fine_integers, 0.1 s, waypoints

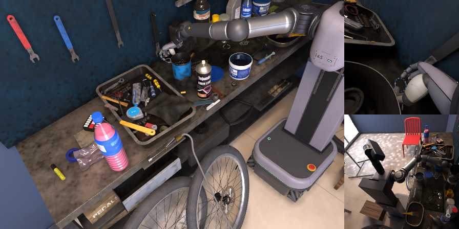R 450 -629 840, 24 12 -96, 45 -89 0, 17, tips 14 18 91, 14 58 92, 5 38 52, -9 37 47. Camera 1097 304 1683, -37 -55 -74, -76 64 -10
44954,-62862,84003,-29696,-7043,-4070,1736,1403,1799,9135,1422,5793,9195,512,3796,5229,-882,3662,4660

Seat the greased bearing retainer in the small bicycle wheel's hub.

44988,-62913,86932,-29640,-7001,-4290,213,1381,2189,8944,1510,5182,8971,510,3800,5307,-883,3567,4740
